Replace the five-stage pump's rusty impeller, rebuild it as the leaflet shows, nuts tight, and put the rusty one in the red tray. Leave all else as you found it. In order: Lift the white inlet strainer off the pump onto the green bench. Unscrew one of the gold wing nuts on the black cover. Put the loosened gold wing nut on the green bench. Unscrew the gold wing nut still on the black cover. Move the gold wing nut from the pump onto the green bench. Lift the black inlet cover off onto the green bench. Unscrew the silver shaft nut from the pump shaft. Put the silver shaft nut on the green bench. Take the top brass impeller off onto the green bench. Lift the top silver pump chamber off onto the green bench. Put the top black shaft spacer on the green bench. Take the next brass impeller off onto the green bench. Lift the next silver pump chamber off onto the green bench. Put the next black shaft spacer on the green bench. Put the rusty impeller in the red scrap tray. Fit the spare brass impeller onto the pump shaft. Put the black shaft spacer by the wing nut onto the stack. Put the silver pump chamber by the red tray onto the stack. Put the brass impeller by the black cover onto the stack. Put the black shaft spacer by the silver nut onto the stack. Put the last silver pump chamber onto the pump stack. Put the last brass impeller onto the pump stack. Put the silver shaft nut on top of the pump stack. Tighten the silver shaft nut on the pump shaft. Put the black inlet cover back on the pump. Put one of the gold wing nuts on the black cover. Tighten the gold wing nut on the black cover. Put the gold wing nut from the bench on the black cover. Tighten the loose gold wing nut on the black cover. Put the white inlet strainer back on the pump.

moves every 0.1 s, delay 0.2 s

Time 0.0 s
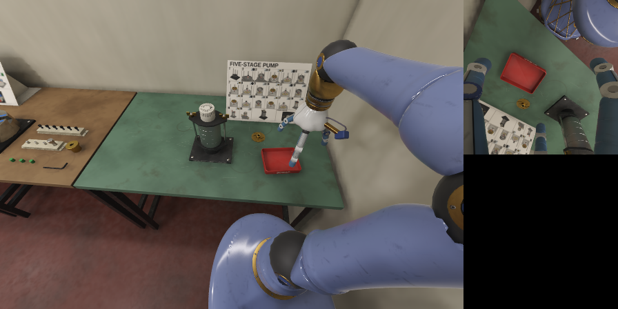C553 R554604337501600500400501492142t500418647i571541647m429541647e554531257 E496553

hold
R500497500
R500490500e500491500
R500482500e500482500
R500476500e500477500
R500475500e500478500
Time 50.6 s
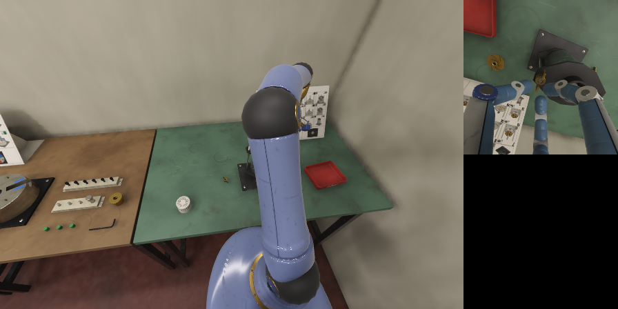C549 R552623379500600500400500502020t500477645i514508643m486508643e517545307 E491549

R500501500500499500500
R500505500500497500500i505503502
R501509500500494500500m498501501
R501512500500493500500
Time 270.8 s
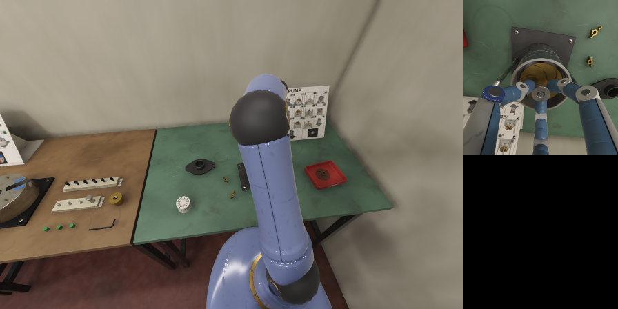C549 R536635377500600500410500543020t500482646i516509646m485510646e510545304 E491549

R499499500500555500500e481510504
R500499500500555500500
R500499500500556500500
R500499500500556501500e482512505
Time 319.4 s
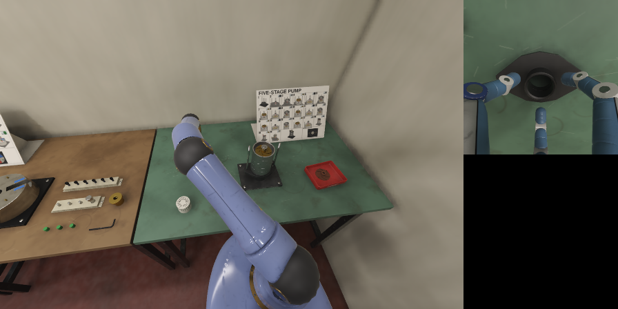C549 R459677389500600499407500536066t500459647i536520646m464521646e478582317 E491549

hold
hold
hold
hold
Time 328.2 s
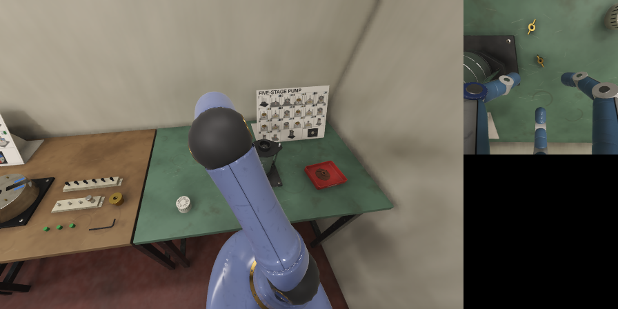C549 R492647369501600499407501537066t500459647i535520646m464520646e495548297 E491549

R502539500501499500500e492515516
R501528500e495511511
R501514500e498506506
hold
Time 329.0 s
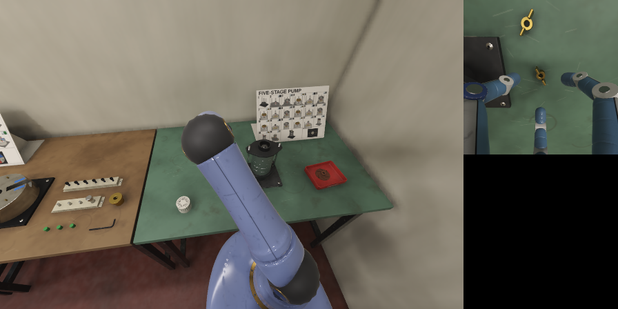C549 R493671369501600500407501536066t500459647i535520646m464520646e489557306 E491549

R500507500t500506500i496498500m505498500
R500515500t500511500i491495500m510495500
R500519500t500512500i490494500m510494500
R500519500t500505500i491495500m508495500
R500518499t500504500i496498500
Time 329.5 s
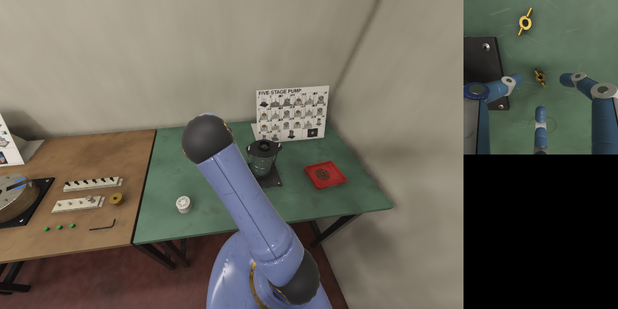C549 R492674369501600500407501536057t500465647i532518646m468518646e489559307 E491549

R501518500t500504499i496498499m505498499
R500515500t500518493i481489490m520489490
R500512500t500505498i494496498m506497498
R500506499t500496502i504502502m495502502
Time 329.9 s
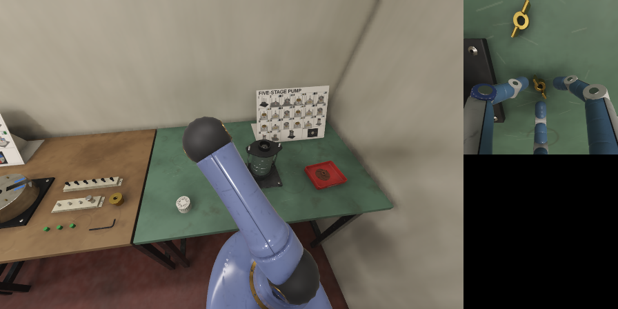C549 R492682369500600500407501536039t500472646i524514646m476514646e488562311 E491549

Ri511506506m489506505
hold
Ri503502501
hold
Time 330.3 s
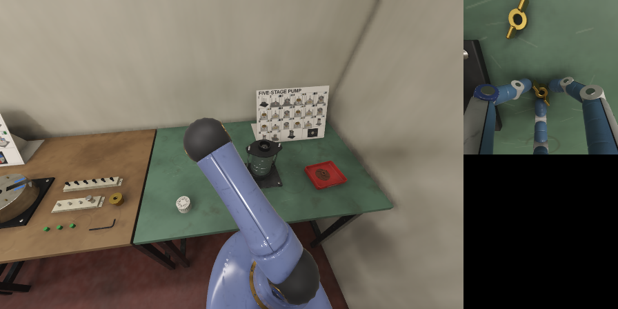C549 R492685369500600500407500536033t500475646i521512646m479512645e488564312 E491549

hold
R500501500
Ri501501501
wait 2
R500502501t500506500i496498500m504498500
Rt500511500i491495500m509495500
Rt500512500i490494500m510494500
R500502500t500505500i491495500m509495500
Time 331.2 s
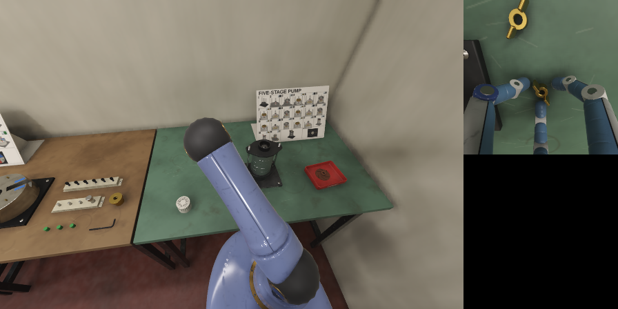C549 R492685369500600500407500536036t500474647i523513646m477513646e488564312 E491549

Rt500505500i496498500m504498500
Rt500502499i498499499m502499499
Rt500507497i493496496m506497496
Rt500510495i488493493m511494493
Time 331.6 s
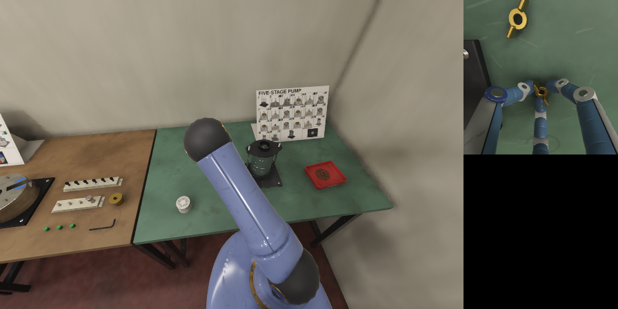C549 R492685369500600500407500536016t500484647i515508647m486508647e488564312 E491549

Rt500511495i487492493m512494493
Rt500510495i487492493
hold
hold
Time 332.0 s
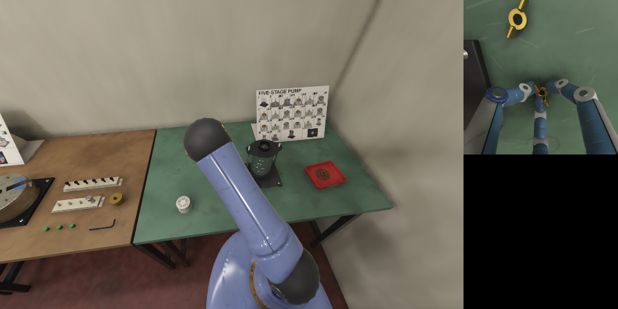C549 R492685369500600500407500536013t500486646i514508646m488507645e488564312 E491549

R500489501e499496494
R500476501e501489488
R500462500e505481483
R501453500e509477480
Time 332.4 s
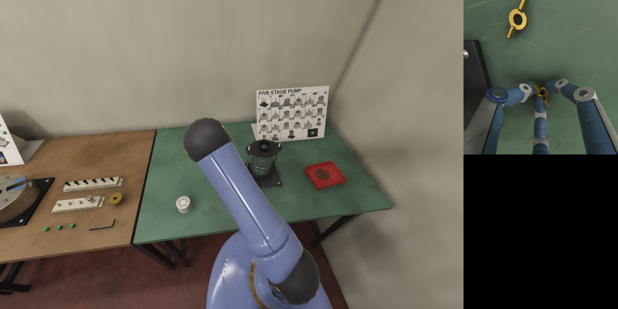C549 R492684369500600500407500536012t500487646i514508646m488507645e488563311 E491549

R502448500e511476479
R504446501e513477479
R506445501499500500500e514479481
R507446502e515482482
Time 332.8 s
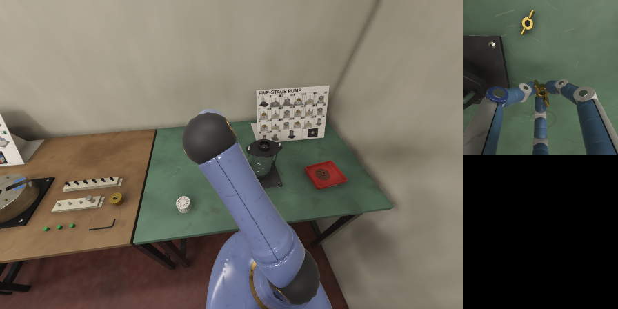C549 R493666369500600500407500536012t500487646i514508646m488507645e491554303 E491549

R507446502e515484484
R509446502m511496495e516485486
R513447503e516487489
R518451504e516490492
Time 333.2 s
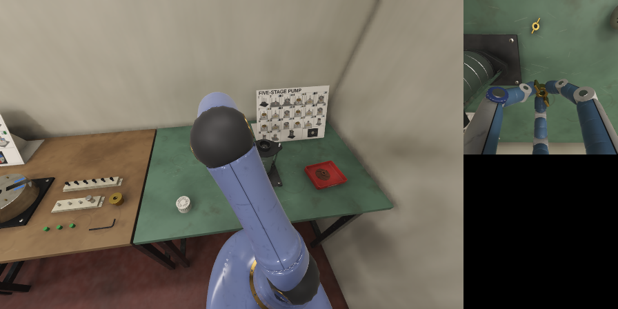C549 R496643370500600500407500536012t500487646i514508646m488507645e498546295 E491549

R526461507e515493498
R534472509e514496503
R539488510e511499508
R539503509500500500500e508502511
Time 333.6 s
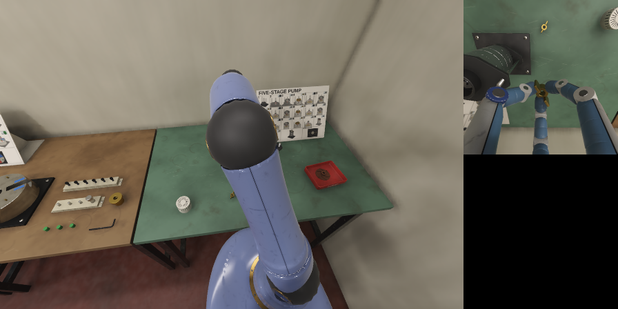C549 R503623371500600500407500536012t500487646i514508646m488507645e504541292 E491549

R528514506
R516518503
R506513501
hold
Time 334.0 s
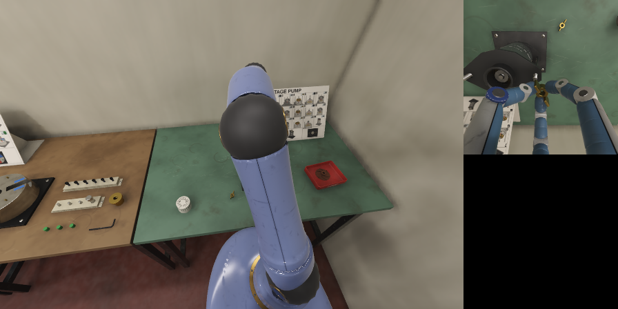C549 R518622375500600500407500536012t500487646i514508646m488507645e508542296 E491549

hold
hold
R500504500t500508496m512496494
R501509501
